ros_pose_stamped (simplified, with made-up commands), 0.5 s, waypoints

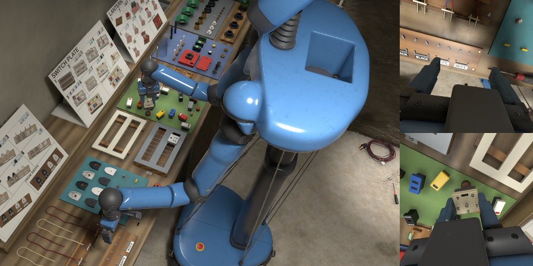R 521 -192 102, 1 0 -100, 84 54 0, 43. L 405 456 128, 0 0 -100, 0 -100 0, 94. Base. Camera 84 985 1508, 9 -61 -79, -95 -28 11
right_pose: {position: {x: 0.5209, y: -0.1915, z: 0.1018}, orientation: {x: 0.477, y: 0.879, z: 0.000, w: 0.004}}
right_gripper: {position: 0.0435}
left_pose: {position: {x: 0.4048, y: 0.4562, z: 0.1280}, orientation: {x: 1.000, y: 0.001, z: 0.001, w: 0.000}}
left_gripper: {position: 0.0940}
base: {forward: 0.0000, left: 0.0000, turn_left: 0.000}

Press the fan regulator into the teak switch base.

right_pose: {position: {x: 0.4306, y: -0.1046, z: 0.0963}, orientation: {x: 0.097, y: 0.995, z: -0.001, w: 0.002}}
right_gripper: {position: 0.0345}
left_pose: {position: {x: 0.4048, y: 0.4558, z: 0.1280}, orientation: {x: 1.000, y: 0.001, z: 0.001, w: 0.000}}
base: {forward: 0.0001, left: 0.0001, turn_left: 0.000}
